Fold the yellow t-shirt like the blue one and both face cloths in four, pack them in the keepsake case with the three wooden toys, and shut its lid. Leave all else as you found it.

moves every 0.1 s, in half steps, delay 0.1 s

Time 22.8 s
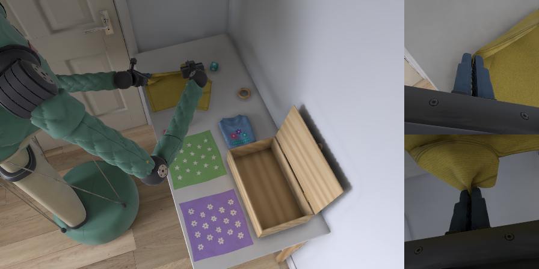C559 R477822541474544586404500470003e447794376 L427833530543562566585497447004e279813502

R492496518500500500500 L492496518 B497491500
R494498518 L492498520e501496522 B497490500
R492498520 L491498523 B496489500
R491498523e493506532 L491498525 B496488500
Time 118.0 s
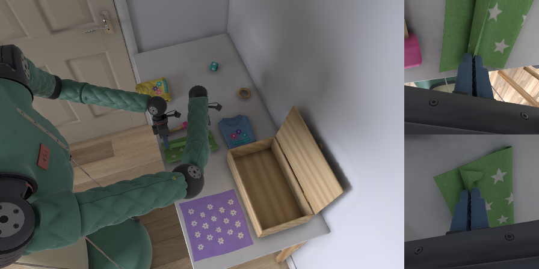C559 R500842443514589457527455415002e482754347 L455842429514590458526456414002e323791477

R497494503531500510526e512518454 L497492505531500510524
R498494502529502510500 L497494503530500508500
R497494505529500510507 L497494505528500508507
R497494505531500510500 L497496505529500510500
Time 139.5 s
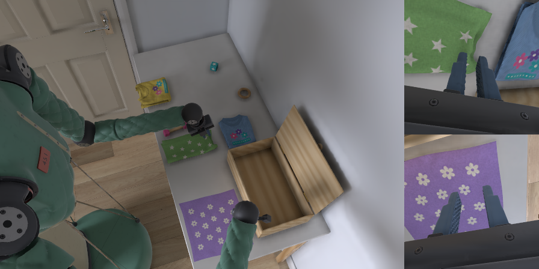C559 R533827326500600500529500404031e485738214 L502832438527596509592472528015e364813430

L509516502491500525500
L507518503493500524500
L504522501493500524500
L502526502493500524500
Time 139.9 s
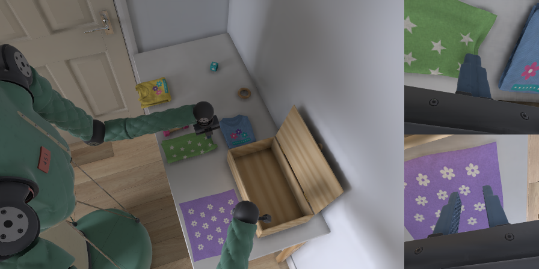C559 R533827326500600500529500404031e485738214 L504837438509600503595490529000e375812430

L503528503495500515500e538490506
L500530502e517496504
L498528502e508498500
L498522500e508498498
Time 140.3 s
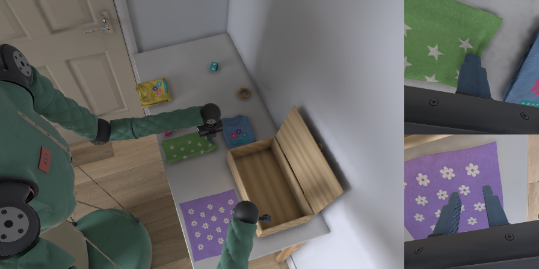C559 R533827326500600500529500404031e485738214 L505843438499600500596500529000e381810430

L498512500
L498502500
L496490501
L494480499
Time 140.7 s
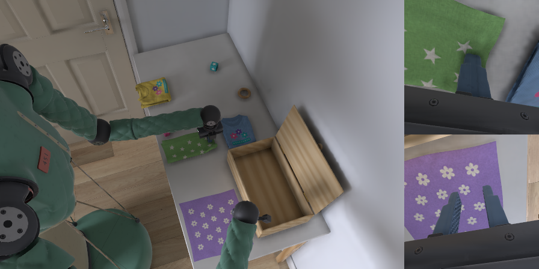C559 R533827326500600500529500404031e485737214 L505846438500600500596500529000e380810430

L487472499
L479470497
L470470492
L461472488
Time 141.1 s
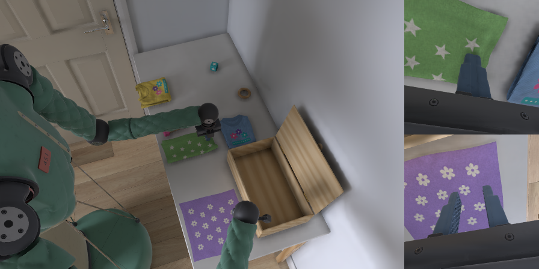C559 R533827326500600500529500404031e485738214 L503841438500600501596500529000e378811430

L450476487
L443480484
L434488482e454508496
L430492481e448508497
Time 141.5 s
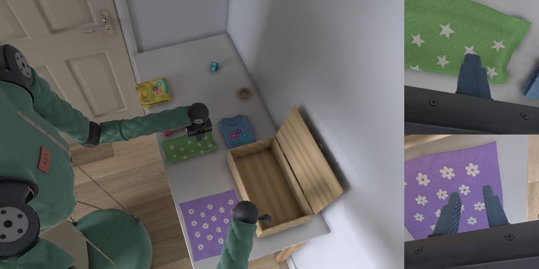C559 R533827326500600500529500404031e485737214 L491835434500600501596500529000e370813428

L428498479e443508492
L430504479e444506488
L433510482e444504490
L439514485e449502491
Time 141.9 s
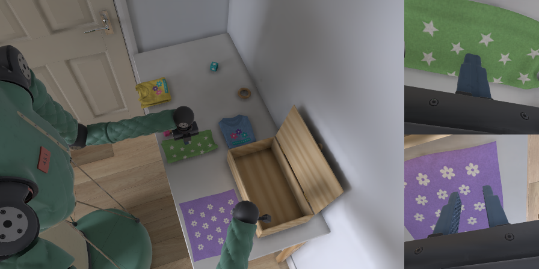C559 R533827326500600500529500404031e485738214 L476836429500600501596500529000e355814427

L447520485e455502492
L456524487e463500492
L467526491e472500494
L476526495
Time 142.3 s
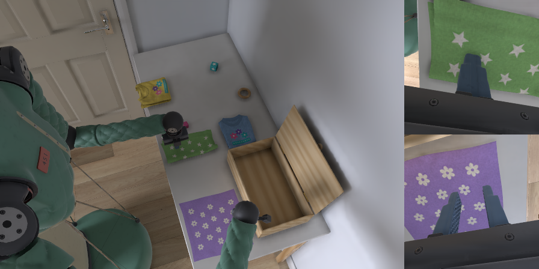C559 R533827326500600500529500404031e485738214 L465841426500600501596500529000e343815425

L485526497
L489522498
L496510501
L496502501
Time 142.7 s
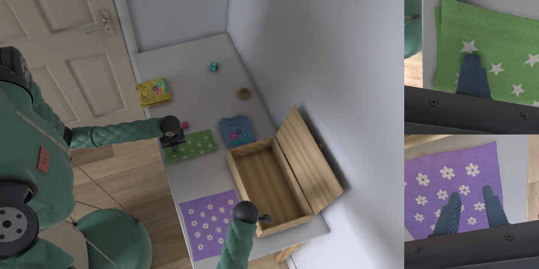C559 R533827326500600500529500404031e485738215 L463846426500600501596500529000e339815424

L494502499
L489500498
L485500497
L481502496
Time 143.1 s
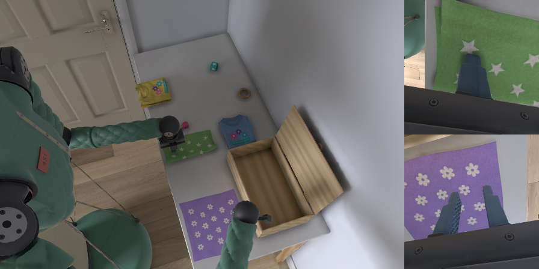C559 R533827326500600500529500404031e485738215 L462846425500600501596500529000e338814423

L478502495
L476500495
L476500495
L476502495
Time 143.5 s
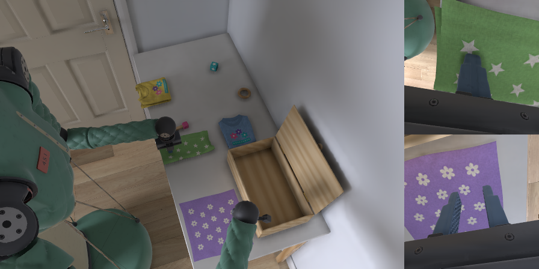C559 R533827326500600500529500404031e485738215 L458846424500600501596500529000e334814423

L478502495
L478500495
L478500495e490498502
L481500496e491498504
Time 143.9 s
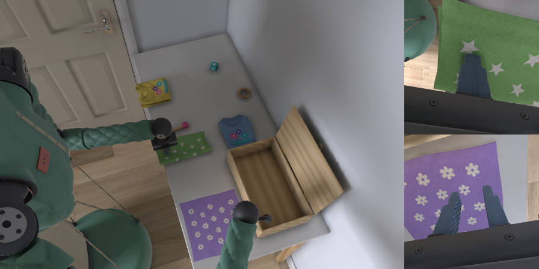C559 R533827326500600500529500404031e485738215 L454846423500600500596500529000e330814422

L483502498e494500501
L485502497e496500499
hold
L494502501
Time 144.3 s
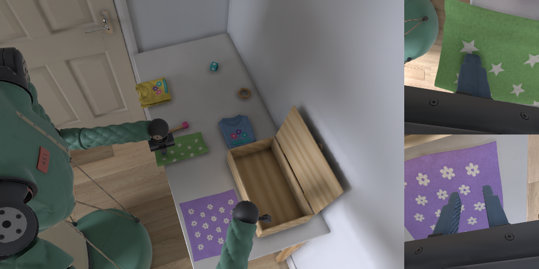C559 R533827326500600500529500404031e485738215 L451846422500600500596500529000e326813422

hold
hold
hold
hold
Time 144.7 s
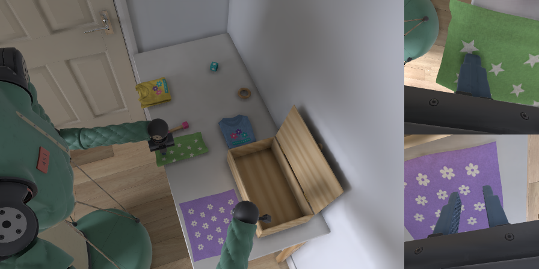C559 R533827326500600500529500404031e485738215 L451846422500600500596500529000e326813422

hold
L496494501500500498500
L496488501501500496500
L496482501504498489500
L494480501506500482500
L492480500506500480500
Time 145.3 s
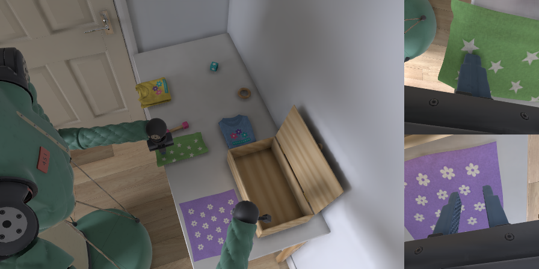C559 R533827326500600500529500404031e485738215 L450844422504600501595496530000e324813421

L492480500507500478500
L489482498508500474500
L487482499508500472500e445484502
L485484497508500472500
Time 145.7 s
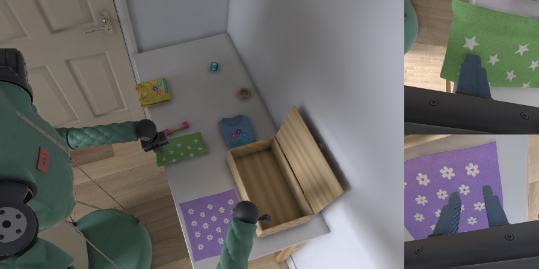C559 R533827326500600500529500404031e485738215 L449840421521598507593478529000e313810421

L483486498508500472510
L481488496510500471508
L478490495510500469510
L478494495509500467500e430470489
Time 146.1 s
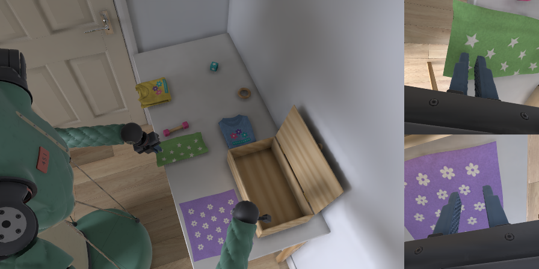C559 R533827326500600500529500404031e485738215 L446837421538592512587460527010e298805420

L478494495509500467516e431468487
L478496495510500469500e435466476
L478500495509500467508e437466467
L479504497511500467500e441468458
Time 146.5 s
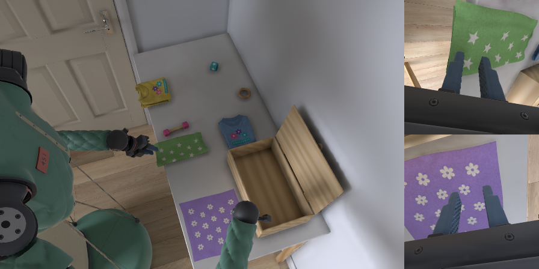C559 R533827326500600500529500404031e485738215 L441836419561577519574436523022e282797416

L479506497511500467507
L483508498510500469500
L485512497510500469508
L487512497510500469500
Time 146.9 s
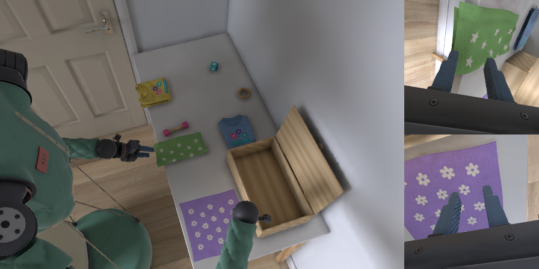C559 R533827326500600500529500404031e485738215 L437838418577559524556419517037e269790404

L487514499510500469508
L490516500508500472500
L494514499507500476500
L496510499505500485500
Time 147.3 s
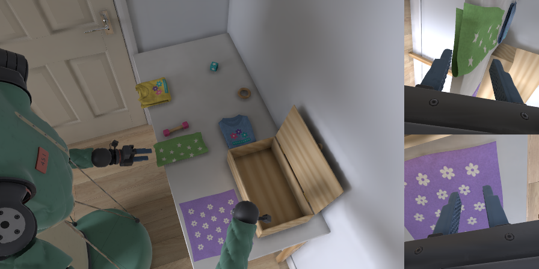C559 R533827326500600500529500404031e485738215 L435841418588538527537408511053e267786382

Le514500462
hold
Le507502486
hold
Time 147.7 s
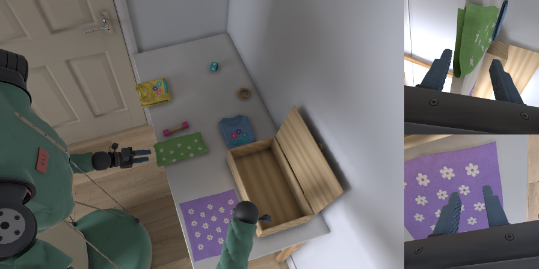C559 R533827326500600500529500404031e485738215 L435843417591532528530405509053e269785372

L498498500500500498508
L498504502502500491500
L498512502506500482500
L498510500505500487500e518506478
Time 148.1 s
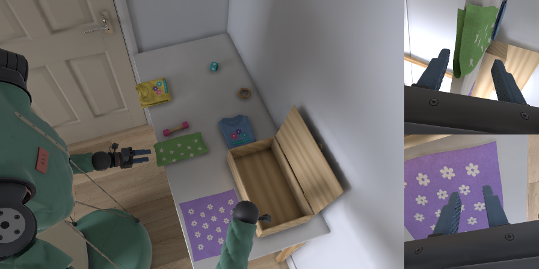C559 R533827326500600500529500404031e485738215 L435843417591529528528404509061e270785369

Le506506501
L498500502500500498500
L498502502501500496504e505506505
L500508502504500489500e512508506
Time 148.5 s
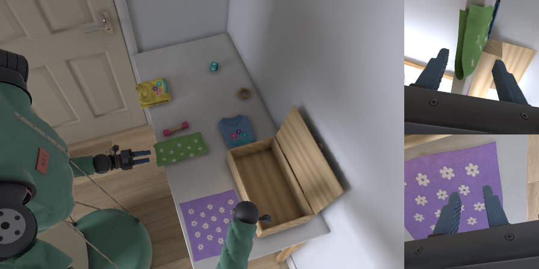C559 R533827326500600500529500404031e485738215 L435845417593523529522403506061e272786366

L502514502504500483500
L503516503504500483500
L503512503505500487500
L500504502503500493500
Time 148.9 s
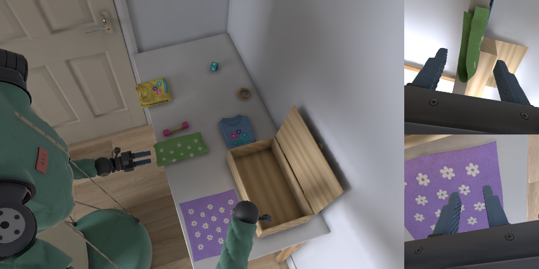C559 R533827326500600500529500404031e485738215 L435847418595513529513401504065e274788368

hold
hold
hold
hold
hold
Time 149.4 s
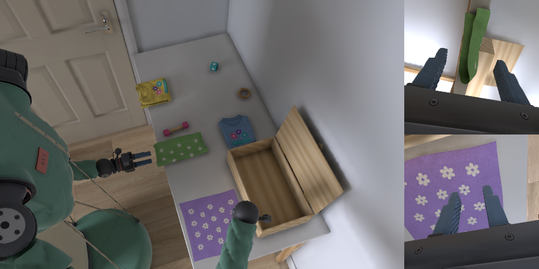C559 R533827326500600500529500404031e485738215 L436848418595509530509400502065e275789368

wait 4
Le500504508
Le495504524
Le493504534
Le494504536
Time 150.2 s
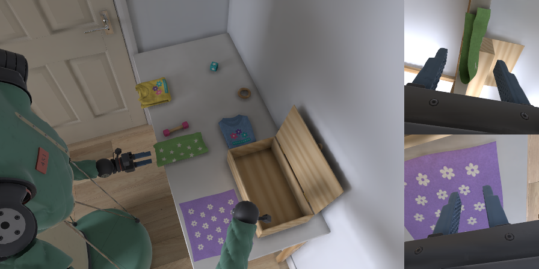C559 R533827326500600500529500404031e485738215 L436848418595509530509400502065e274789370

Le494506536
Le494506538
Le494504538
Le497504540
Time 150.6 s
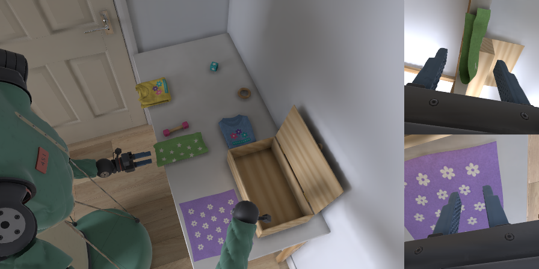C559 R533827326500600500529500404031e485738215 L436848418595509530509400502065e272789379

Le497506542
Le497506544
Le498504548
Le499504549
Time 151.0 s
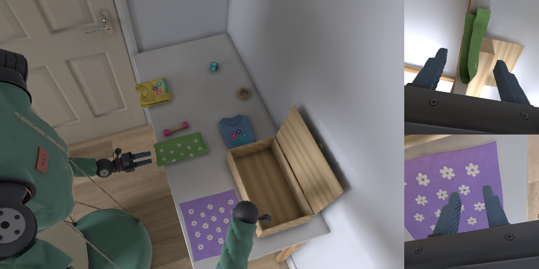C559 R533827326500600500529500404031e485738215 L436848418595509530509400502065e270790388

Le500504555
Le501504559
Le504504563
L498498500e505504569
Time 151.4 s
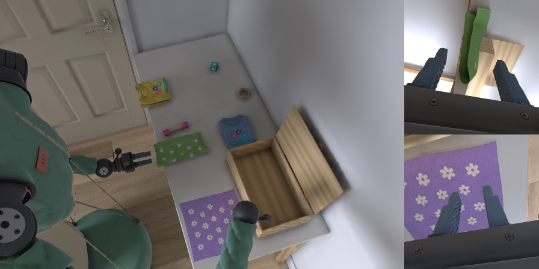C559 R533827326500600500529500404031e485738215 L436848418595509530509400502065e269790400

Le509502576
Le514502581
Le520500588
Le522500591
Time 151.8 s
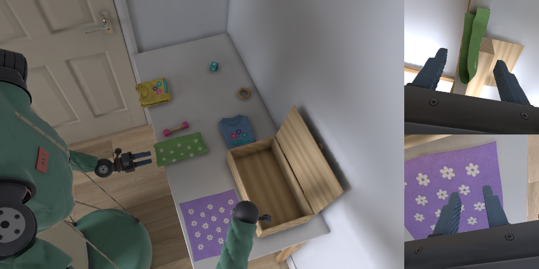C559 R533827326500600500529500404031e485738215 L436848418595509530509400502065e271790417

Le529498594
Le536498596
Le543496601
Le549494598
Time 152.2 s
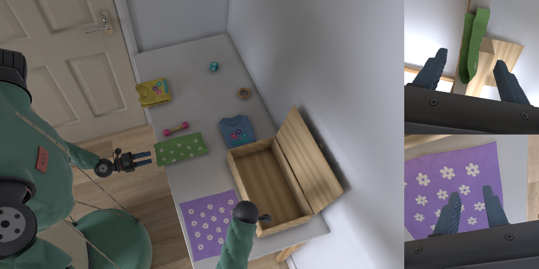C559 R533827326500600500529500404031e485738215 L436848418595509530508400502065e276789438

Le554492596
Le559492591
Le562492586
Le567490581
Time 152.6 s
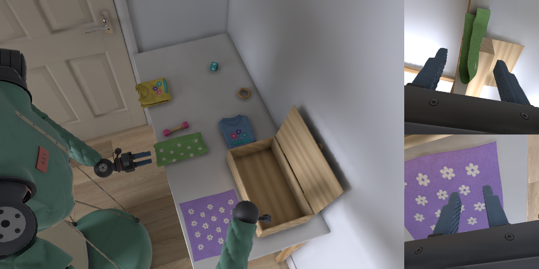C559 R533827326500600500529500404031e485738215 L436848418595509530508400502065e287787459

Le570488576
Le573488572
Le574488565
Le570490556
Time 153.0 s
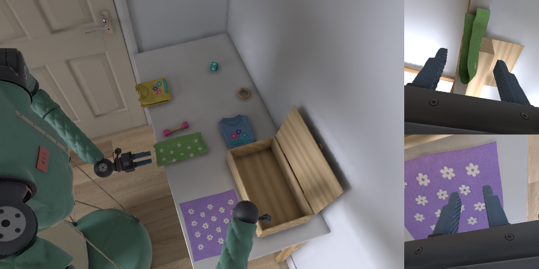C559 R533827326500600500529500404031e485738215 L436848418595509530508400502065e301784476

hold
hold
hold
hold
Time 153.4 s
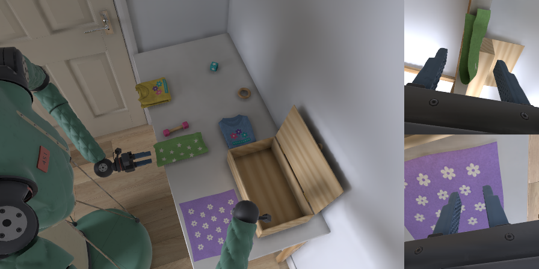C559 R533827327500600500529500404031e485738215 L436848418595509530509400502065e309783483

hold
L511498504501500494500e516506498
L522498505502500489500e526512496
L526500508
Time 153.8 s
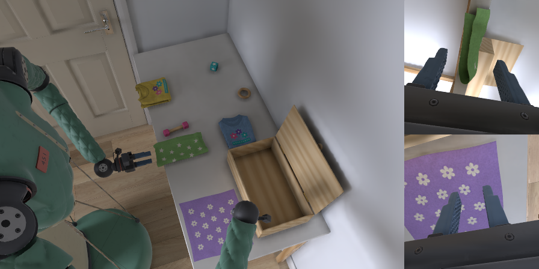C559 R533827326500600500529500404031e485738215 L436848418595508530508400502065e310783483

L528498508502500498500
L526496508
L525496509
L516494507
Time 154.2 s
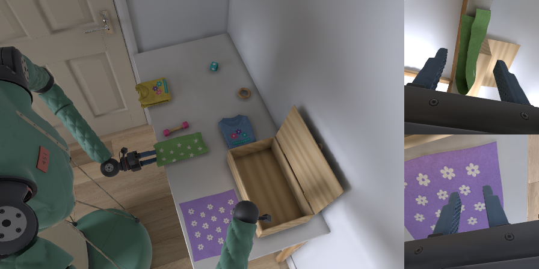C559 R533827326500600500529500404031e485738215 L443848420595504530503400501065e314785482

L509490502500500500495
L504488501
L500488500500500500491
L494488499
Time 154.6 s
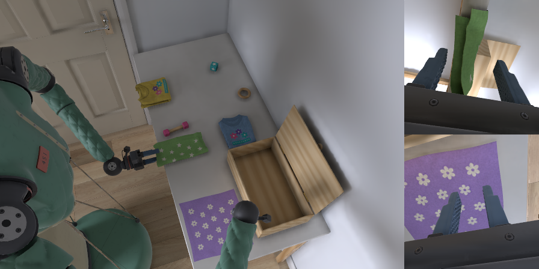C559 R533827326500600500529500404031e485738215 L446847421595504530504400501060e315785482

L487490497500500498496
L487490497
L487490497500500500496
L489488498
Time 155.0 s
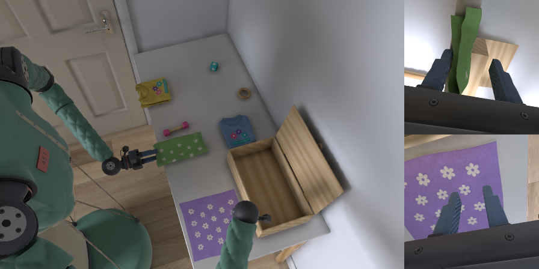C559 R533827326500600500529500404031e485738215 L444845420595503530503400501052e314784483

L491486498500500500496
L498486500
L502490502
hold
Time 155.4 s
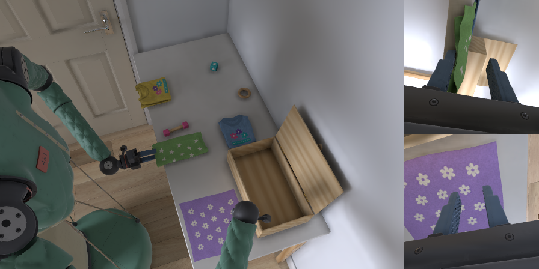C559 R533827326500600500529500404031e485738215 L443842420595504530503400501044e312783484

L498496500
hold
hold
L502496502
L505496503500500500494
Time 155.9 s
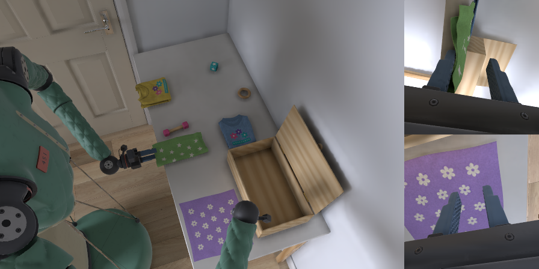C559 R533827326500600500529500404031e485738215 L443842420595503530503400501044e312783484

L505496503
L504498501500500500486
L504500501
L504502501500500500490
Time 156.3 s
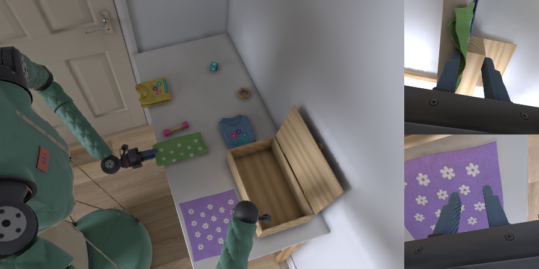C559 R533827326500600500529500404031e485738215 L445842420595504530503400501030e313783484

L502504502
L498504500500500500491
L496506501
L498508500500500500489
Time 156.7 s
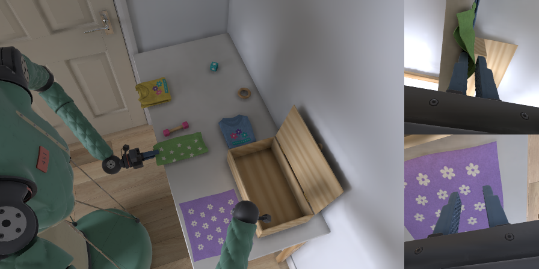C559 R533827326500600500529500404031e485738215 L446843421595504530504400501011e314784483

L498506500e513502501
L498504500e511502502
L498504500
L498504498
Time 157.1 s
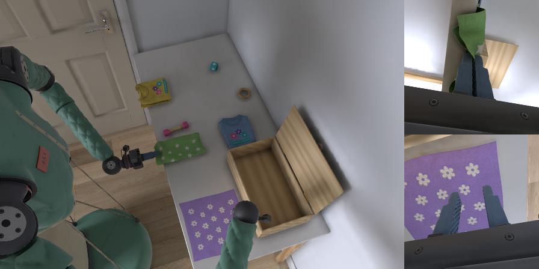C559 R533827326500600500529500404031e485738215 L446844421595504530504400501002e315784484

L498502498
hold
hold
hold
L498488500497500507500
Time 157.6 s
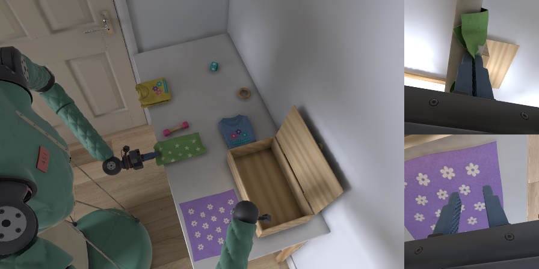C559 R533827326500600500529500404031e485738215 L445845421595504530504400501002e315784483

L500478502495500515500
L502472502494500520500
L503472503493500522500
L505470503493500522500
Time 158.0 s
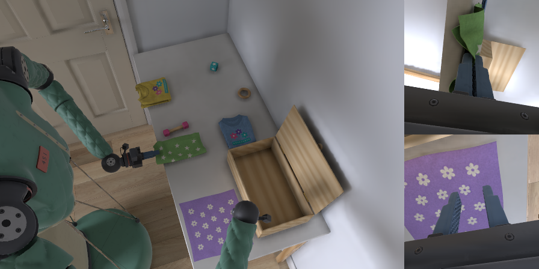C559 R533827326500600500529500404031e485738215 L446842421595514530513401504002e313782486

L507468505493500524500
L512468506492500526500
L515466505490500527500e527484531
L518466506490500529500e538484531
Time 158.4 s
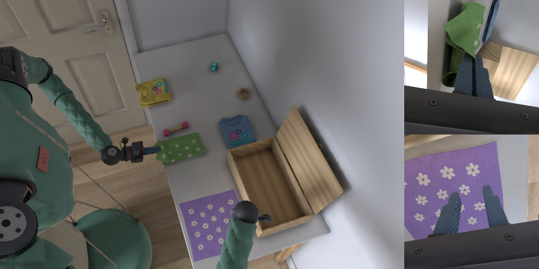C559 R533827326500600500529500404031e485738215 L448836422590532528531405510002e314778490

L522468507492500528500
L524470507490500531500
L526470508490500531500
L529472510490500531500e553496517
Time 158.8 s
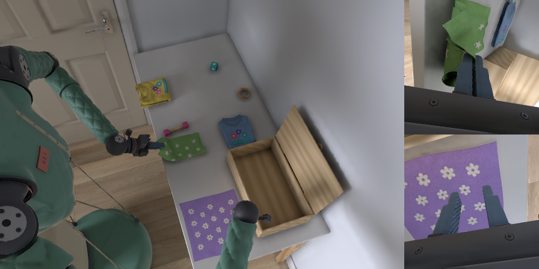C559 R533827326500600500529500404031e485738215 L453829423581553525551415516002e321775497

L526480506492500526500e519520485
L513488503e496526472
Le495516485
L498496500500500500500
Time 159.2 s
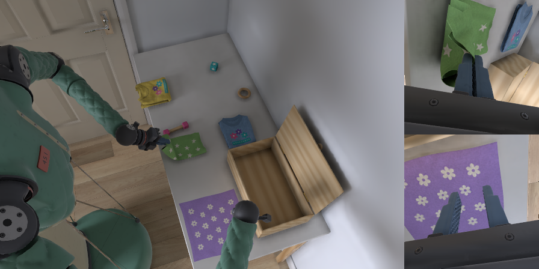C559 R533827327500600500529500404031e485738215 L458825425570568522565427520002e325777496

hold
hold
L498500500
hold
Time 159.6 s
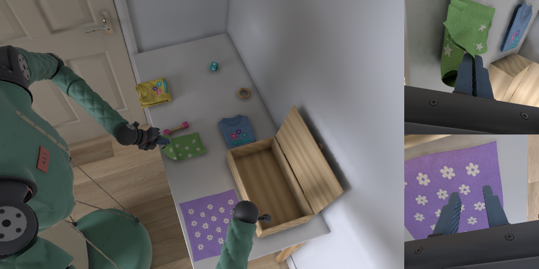C559 R533827326500600500529500404031e485738214 L458825425570568522565427520002e325777495

hold
hold
L498498500500510492500
L500500502500520482500
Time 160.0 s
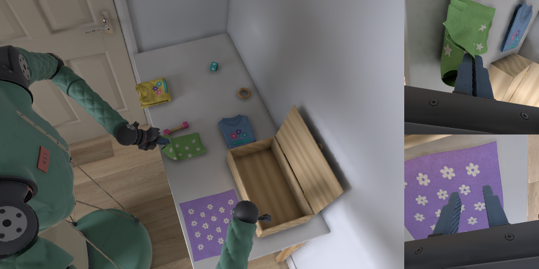C559 R533827326500600500529500404031e485738214 L458825424571567521564426520002e325777495

L500500502499524478500
L500498502500524480500
L500498500500524480500
L500500500500522480500
